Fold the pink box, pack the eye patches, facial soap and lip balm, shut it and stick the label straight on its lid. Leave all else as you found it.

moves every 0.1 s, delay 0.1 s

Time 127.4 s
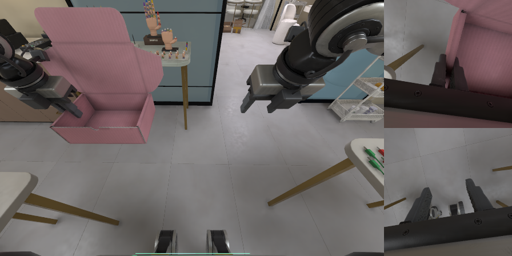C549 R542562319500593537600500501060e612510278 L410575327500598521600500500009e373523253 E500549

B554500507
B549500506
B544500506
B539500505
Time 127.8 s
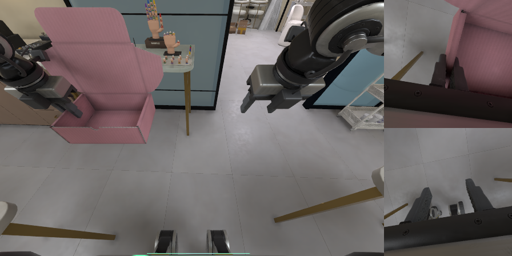C549 R542562319500593537600500501060e612510278 L410575327500598521600500500009e373523253 E500549

B534500504
B528500503
B522500503
B515500502
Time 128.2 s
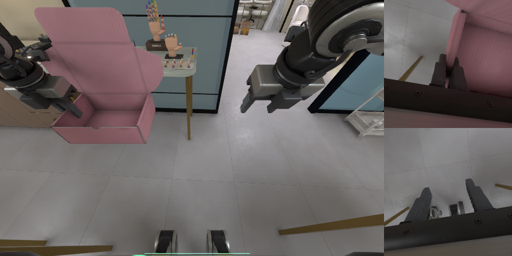C549 R542562319500593537600500501060e612510278 L410575327500598521600500500009e373523253 E500549

B509500501
B504500501
B504500504
B509501510
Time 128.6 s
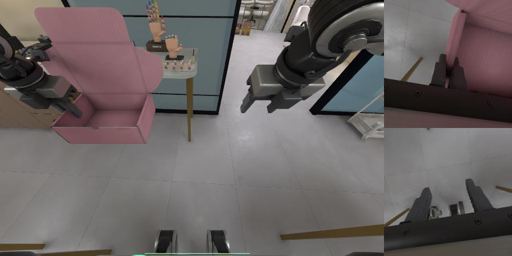C549 R542562319500593537600500501060e612510278 L410575327500598521600500500009e373523253 E500549

R500500501 B516501517
B523500523
L499500500 B529500528
B534501534
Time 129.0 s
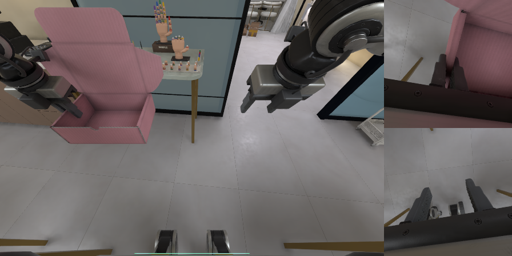C549 R543562319500593537600500501060e612510278 L410575327500598521600500500009e374523253 E500549

R499500501 B539502540
B544502545
B548502549
B552502554
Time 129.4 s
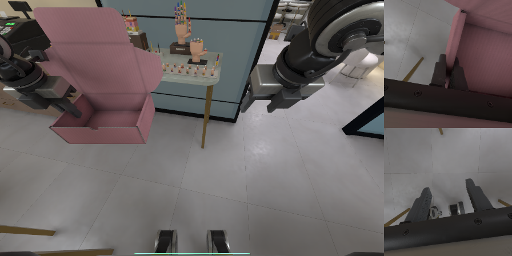C549 R542562319500593537600500501060e612510278 L410575327500598521600500500009e373523253 E500549

B557503558
B561504562
R499501501 L499501500 B563504565
B565504568
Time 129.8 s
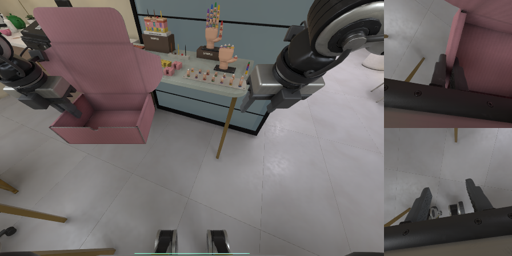C549 R542562319500593537600500501060e612510278 L410575327500598521600500500009e373523253 E500549

B568504570
B570505572
B571505573
B572505574
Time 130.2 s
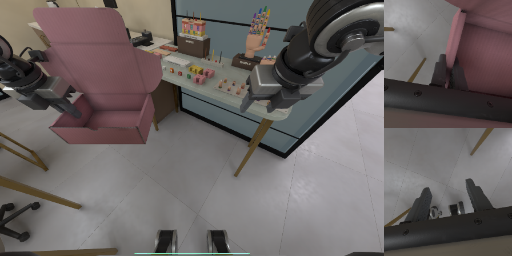C549 R542562319500593537600500501060e611510278 L409575326500598521600500500009e373523253 E500549

B572505574
B571505573
B570505572
B569504571
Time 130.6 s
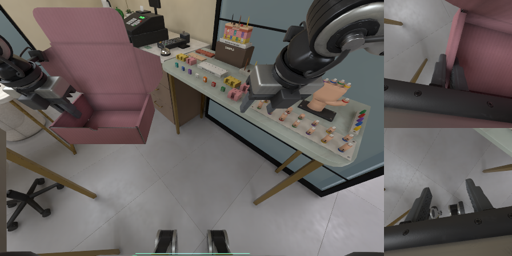C549 R542562319500593537600500501060e611510278 L409575326500598521600500500009e373523252 E500549

B567504569
B565504567
B562504564
B559503560
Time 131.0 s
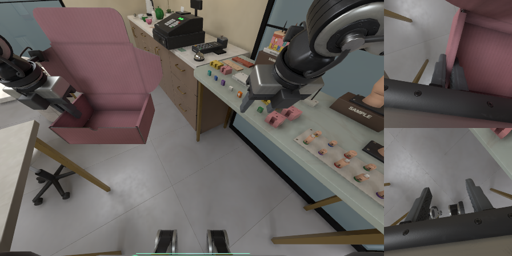C549 R542562319500593537600500501060e611510278 L409575326500598521600500500009e373523253 E500549

B555503556
B551503552
B546502547
L500499500 B541501542
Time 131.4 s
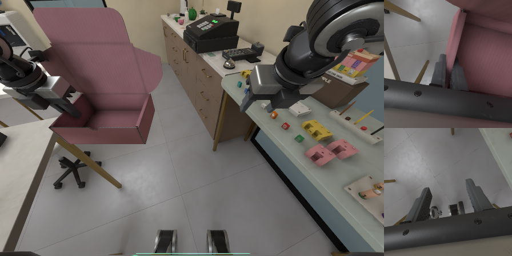C549 R542562319500593537600500501060e611510278 L410575326500598521600500500009e373523252 E500549

L501499500 B536501537
B531501532
B525501526
B519500520
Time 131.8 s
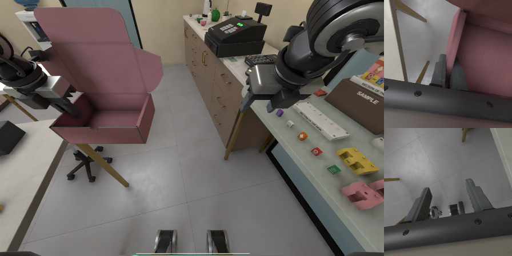C549 R542562319500593537600500501060e612510278 L410575327500598521600500500009e373523253 E500549

L501499499 B513500514
R501500499 L501499500 B507500507
R501500499 B502500503
B499500506
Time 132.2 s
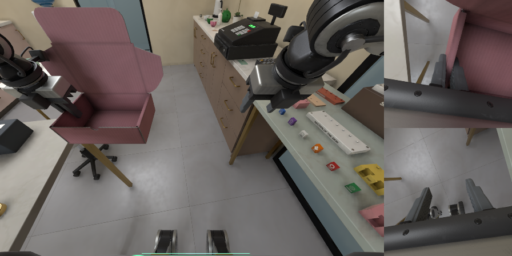C549 R542562319500593537600500501060e612510278 L410575327500598521600500500009e373523253 E500549

B499500513
B499500521
B499500529
R499499500 L500500499 B498500536
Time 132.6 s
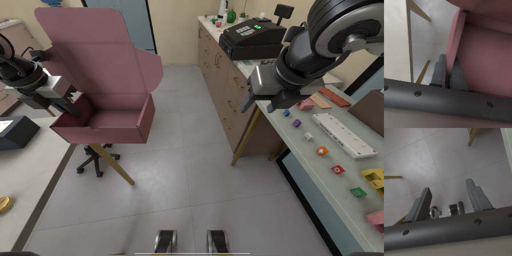C549 R542562319500593537600500501060e612510278 L410575327500598521600500500009e373523253 E500549

B498500543
B498500549
B497500555
B496500560
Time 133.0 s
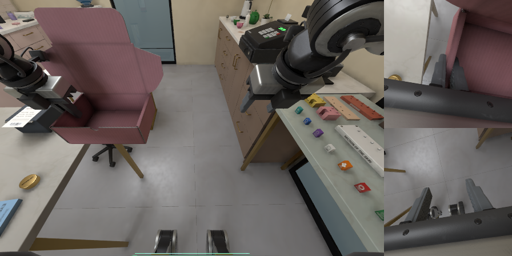C549 R542562319500593537600500501060e612510278 L410575327500598521600500500009e373523253 E500549

L499499499 B496499565
B496499569
B496500573
R499500500 B496500577
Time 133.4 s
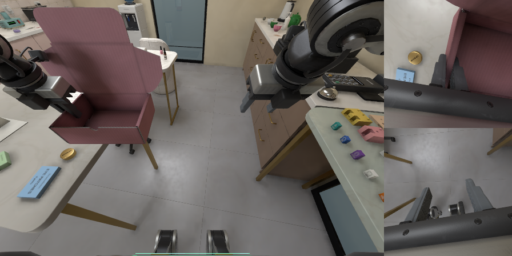C549 R542562319500593537600500501060e612510278 L410575327500598521600500500009e373523253 E500549

R499500500 B496500579
B496500581
B496499582
B495499582
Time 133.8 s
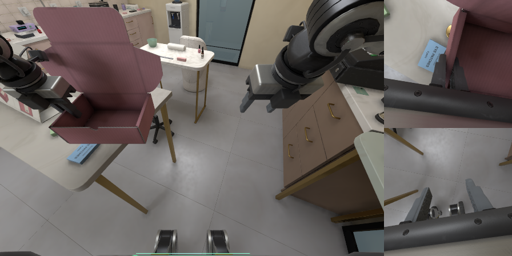C549 R542562319500593537600500501060e611510278 L410575327500598521600500500009e373523253 E500549

B495500581
B496500580
B496500579
B496500577
